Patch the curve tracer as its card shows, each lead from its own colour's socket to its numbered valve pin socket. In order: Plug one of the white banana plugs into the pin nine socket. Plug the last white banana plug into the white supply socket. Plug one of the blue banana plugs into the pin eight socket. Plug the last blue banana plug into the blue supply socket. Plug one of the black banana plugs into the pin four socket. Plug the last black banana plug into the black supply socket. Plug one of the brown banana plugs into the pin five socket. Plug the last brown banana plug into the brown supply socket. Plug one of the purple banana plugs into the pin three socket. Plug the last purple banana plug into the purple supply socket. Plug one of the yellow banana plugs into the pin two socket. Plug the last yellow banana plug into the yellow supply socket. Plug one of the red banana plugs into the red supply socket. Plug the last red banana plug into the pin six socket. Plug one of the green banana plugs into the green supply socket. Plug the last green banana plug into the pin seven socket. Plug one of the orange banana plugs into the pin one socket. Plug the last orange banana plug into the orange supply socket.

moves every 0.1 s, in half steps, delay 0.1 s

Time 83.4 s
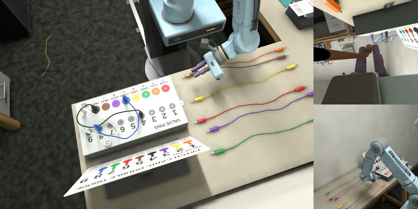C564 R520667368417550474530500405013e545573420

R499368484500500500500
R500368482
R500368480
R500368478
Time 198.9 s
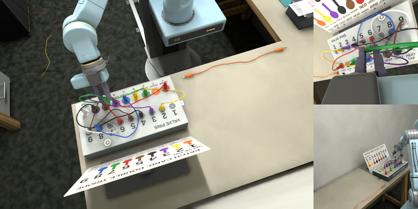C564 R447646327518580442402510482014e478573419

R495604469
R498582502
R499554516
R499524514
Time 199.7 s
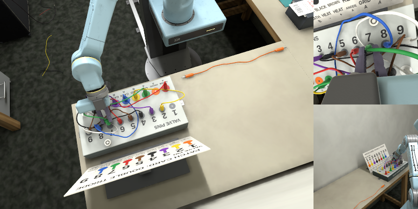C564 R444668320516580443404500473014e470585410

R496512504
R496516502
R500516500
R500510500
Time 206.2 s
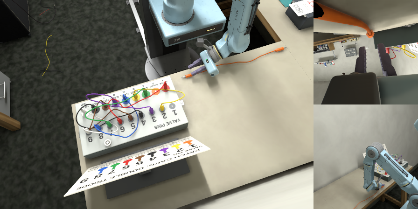C564 R519687381417550475529500404024e553582413

R496526496500500500494
R502514496
R502504494
R502504494
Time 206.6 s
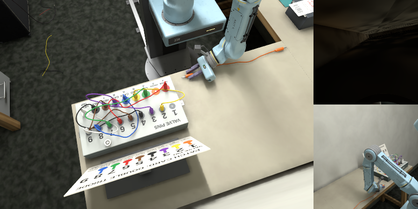C564 R517692380417549475529500404018e554587408

R502504496500500498483
hold
hold
hold
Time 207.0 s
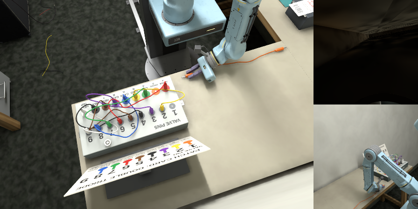C564 R517692380417550475528500404014e554587408

hold
hold
R502480496498502496500
R502454496499508492500
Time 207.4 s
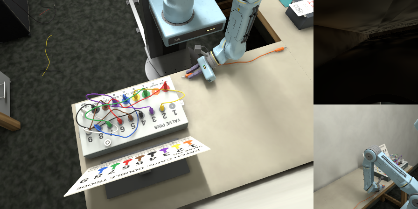C564 R517692379417550475528500404014e554587408

R496434498502526480500
R495426492507546466500
R493426485508556456500
R494428479506558450500
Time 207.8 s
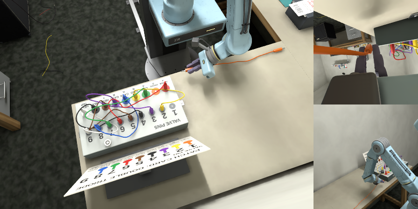C564 R517677378424565496504499400014e542575415

R490432471501556446500
R487434465495554445500
R483432458485550443500
R482436454477544442500
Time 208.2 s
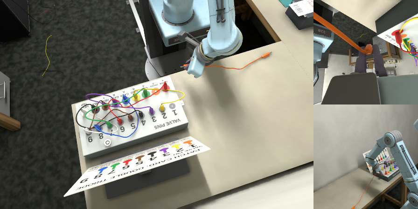C564 R514662371460589519464504407014e522566422

R478438448467538441500
R475444442461534443500
R471456435454528446500
R470474431454524452500
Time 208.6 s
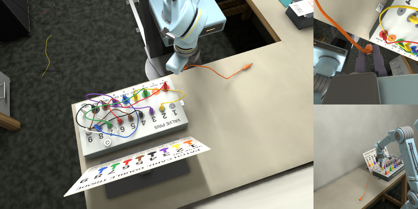C564 R509649360504600500441502419014e508560431

R468498425456524454500
R466524425459522458500
R467554437469518467500
R477586462485510483500
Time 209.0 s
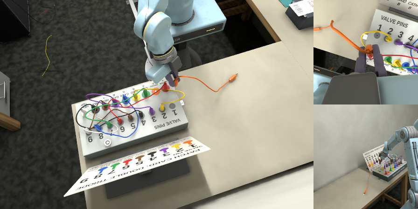C564 R502651344532588466429499429014e496562431

R492600477
R503578486
R505546490
R502520496
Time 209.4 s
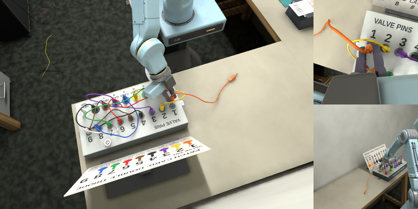C564 R501668339536585462427500431014e486570420

hold
hold
hold
R498508500
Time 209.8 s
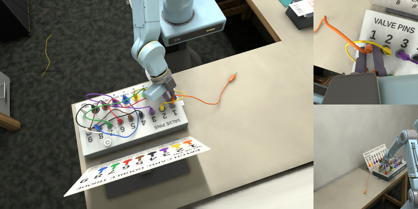C564 R501669339535586462427500431014e486571418

R496512500
R498516500
R500518500
R500522500
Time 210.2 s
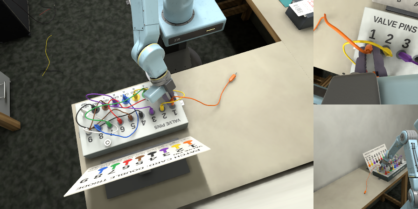C564 R500672339536586462427500431014e485572417

R500524500
R502528498502500500500
R504530496504500502500
R504526498
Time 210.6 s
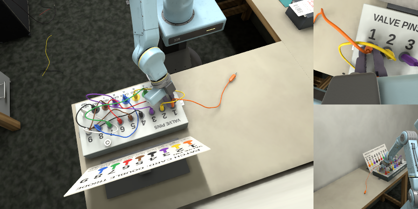C564 R500676338535586462427500431014e483574415

R502520498
R502518498504500498500
hold
hold
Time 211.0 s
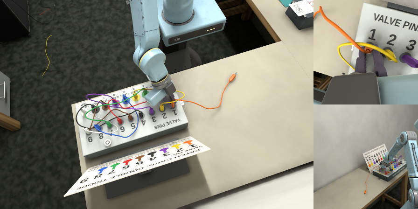C564 R501676338535586462427500431014e483575414

R500508500502500500500
R498500502500500500500
R498498502
hold
hold
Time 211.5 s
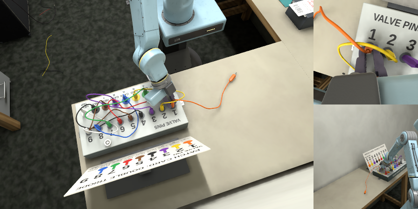C564 R501676338535586462427500431014e483575415

R498498502500500500510
hold
hold
hold
R496490504
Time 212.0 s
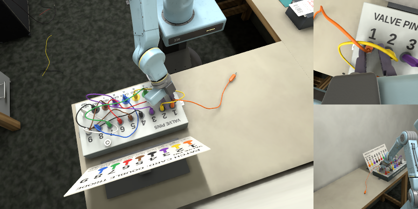C564 R500676339535586462427500431024e482575415

R493470513
R484442525500504498500
R475416532500510498500
R473398536507522489500
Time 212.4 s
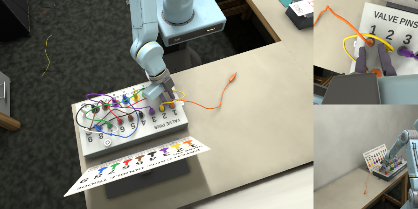C564 R499670342535585462427500432024e484570420

R479386536518532475500
R487380535527538466500
R505382533529538464500
R540412525535532463500
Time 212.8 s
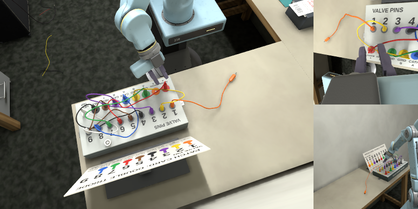C564 R494645350540584463415519451024e491560436

R581466515548520460500
R602514507559512461500
R606538509565510465500
R599548514566510473500
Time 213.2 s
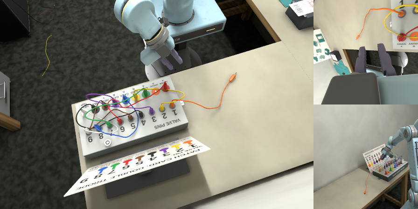C564 R508636354558580482419555480024e494560435

R593554518570512482500
R589556519571512490500
R591558522573512496500
R589560521572514504500
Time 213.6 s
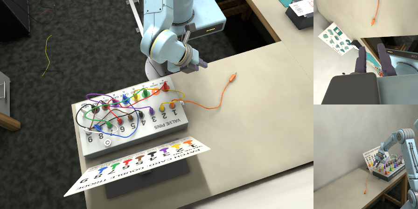C564 R529647357569571515428566520024e496568419

R588562523571514512500
R586562523569514518500
R581566521566514524500
R573572520560512525500
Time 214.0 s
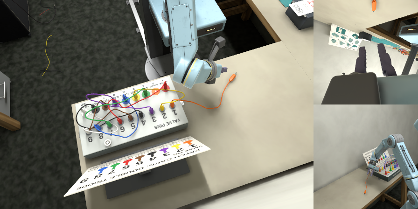C564 R548660362568560543428539558024e506579403

R561580517550508522500
R543576516535504517500
R523562510515502507500
R507540507504500502500
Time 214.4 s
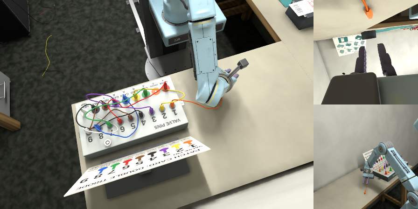C564 R562677366562551560429502571024e518593391

R500518502
hold
hold
R509512511500494500500
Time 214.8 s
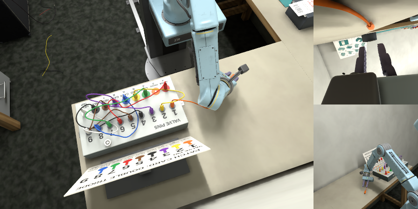C564 R563682367561550561429500571024e519596389

R516526521500486500500
R518536524500486500500
R514540519500488500500
R509536511500492500500
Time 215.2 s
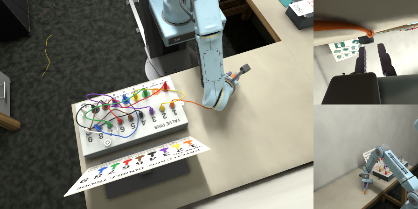C564 R566687370556550565424500565024e522599387

R504526504500496500494
R498514504500500500500
R496504504
R496502504500500500490
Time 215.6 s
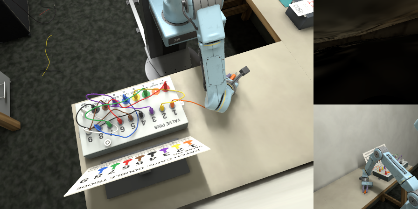C564 R567692372554550568422500562024e523603385

R496502502500500500490
R498502500500500500485
hold
hold
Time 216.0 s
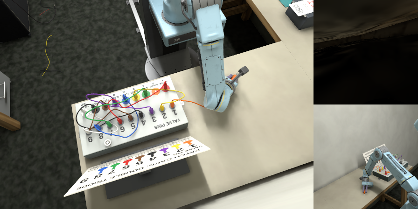C564 R566692372555550568422500563014e523603385

hold
hold
hold
R500480500496500500500
R498454500490498499500
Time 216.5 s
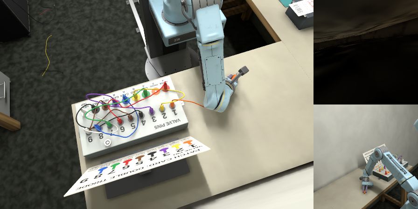C564 R566692372554550568422500563014e523603385

R486424497474498498500
R468406493458498495500
R445400487444496493500
R425408482434494496500
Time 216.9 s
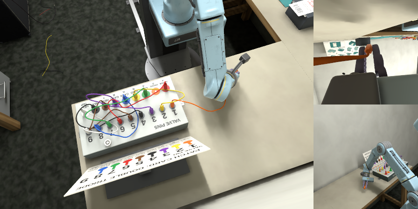C564 R563678372555560558421513560014e520588396

R411418479430492502500
R404424478427490506500
R402428474427488510500
R406432476431484514500
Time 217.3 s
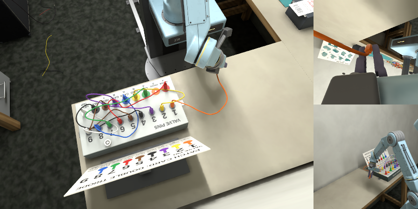C564 R544659367552582523418541540013e511567419

R408434476434482521500
R406434478436480523500
R403432482436478527500
R399432488437480531500
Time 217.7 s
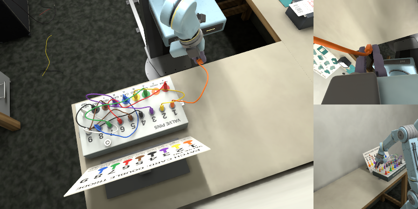C564 R523644362540590484409541506013e507557440

R396434499443482533500
R389442509447482534500
R394482517459484531500
R402526518474486526500
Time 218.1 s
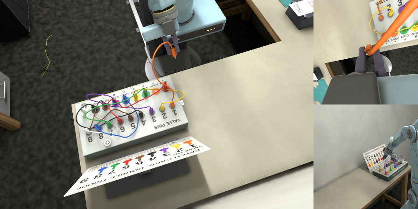C564 R500629362523583450403514478013e507552458

R429576512491482517500
R459610505503474512500
R476626498509472509500
R482626495512476503500
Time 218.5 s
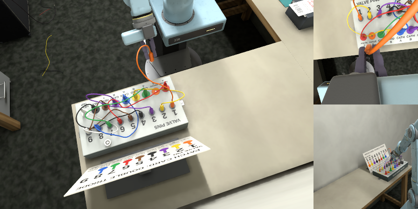C564 R484644365519581445407497464013e502554452

R494614477510486501500
R507592460508494499500
R520554454
R522518458
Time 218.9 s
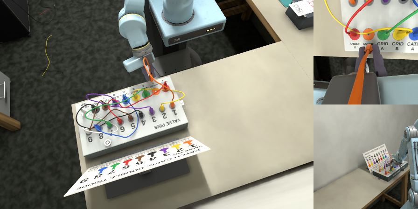C564 R483668360525585454412500453013e491562432

R514500475
R505500492
hold
hold
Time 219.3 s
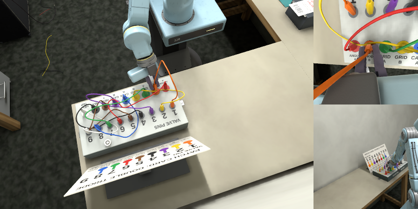C564 R485670354525585454412500453013e491565427

hold
hold
hold
hold
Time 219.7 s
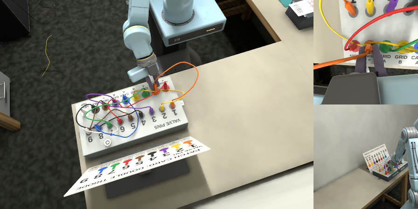C564 R485670354525585454412500453013e491565427

hold
hold
hold
hold
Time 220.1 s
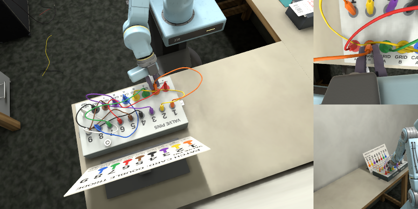C564 R485670354525585454412500453013e491565427

hold
hold
R498500502
R498504504
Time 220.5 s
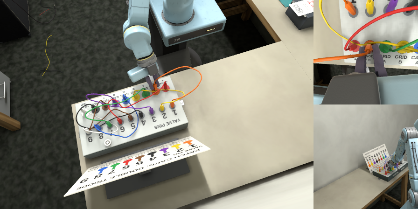C564 R485670354525585454412500453013e491565427

R498510504
R500516502
R500520500
R500524500
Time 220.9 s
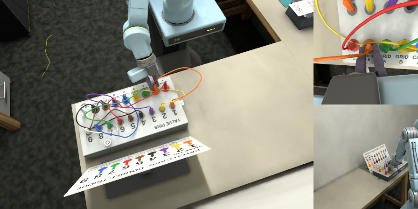C564 R485672355525585454412500453013e489565426

R502530498502500500500
R502532496504500500500
R502528496
hold
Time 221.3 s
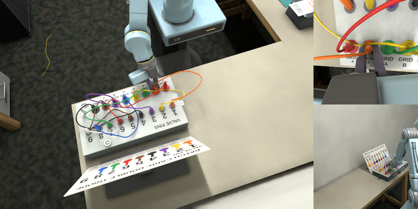C564 R485676354525585454412500452014e487567424

hold
hold
R500510500
R498502502502500500500
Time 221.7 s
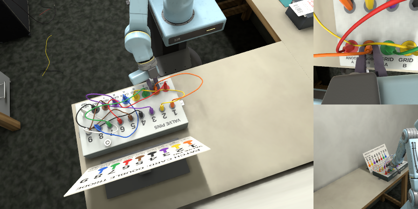C564 R485676354525585454412500452014e487567424

R498500502500500500500
hold
hold
R498500502502502500510
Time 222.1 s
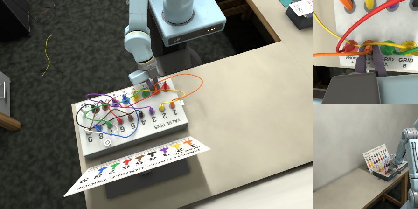C564 R485676354525585454412500452014e487567424

hold
hold
hold
R498496502
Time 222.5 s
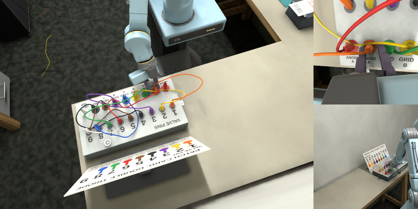C564 R485676355525585454412500453024e487567424

R495480510
R492458521498500500500
R487432533
R482412543496500498503
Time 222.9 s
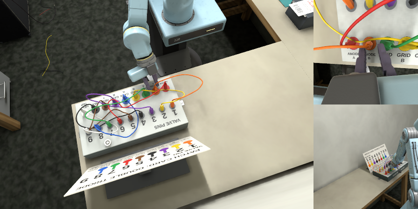C564 R485672357525585454412500453024e489564428

R479402554490500495500
R477402562489500493512
R477406562489498493500
R481418559490498495512
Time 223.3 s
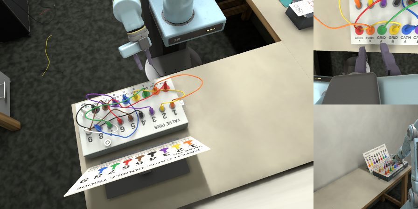C564 R480651368527581449412500453033e496555448

R486436547492500495500
R491458531
R495480514
hold
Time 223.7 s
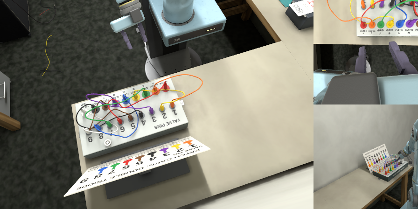C564 R477637379530578444412500453045e503552461

hold
hold
R500500500498500500500
hold
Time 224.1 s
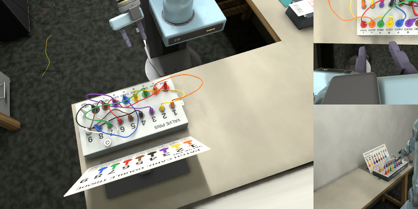C564 R477636379530578445412500453045e503552462

hold
hold
hold
hold
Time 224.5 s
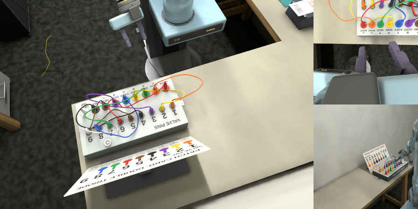C564 R477636379530577444412500453045e503552462

hold
hold
hold
hold
